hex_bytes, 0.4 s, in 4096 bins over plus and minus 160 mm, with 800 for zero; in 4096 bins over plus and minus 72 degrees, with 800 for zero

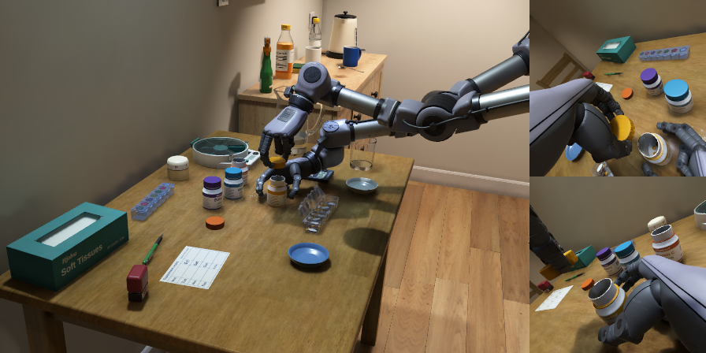R 49 605 1341, -27 42 -86, -95 0 30, 69, tips 15 5 124, 24 88 126, 5 89 125, -11 40 66, -27 38 59. L 44 502 1311, 0 100 0, 76 0 65, 38, tips 15 -20 124, 23 -72 126, 5 -73 125, -12 -43 56, -28 -40 51. Base. Camera 640, 1 39 92, 100 -3 0

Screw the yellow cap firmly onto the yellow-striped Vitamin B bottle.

8008008008008008006D680084D8007FE7A68008007A7801800800800800800800805801844800800800C4C8008008008008008008007F4801800800800800800800800800800
